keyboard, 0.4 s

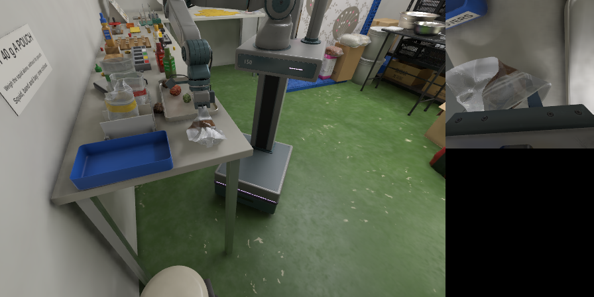R -67 397 572, 4 97 -24, -19 24 95, 22. Base. Camera 1236, 0 66 75, 100 0 0

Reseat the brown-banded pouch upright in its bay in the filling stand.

> r1 s3 z4
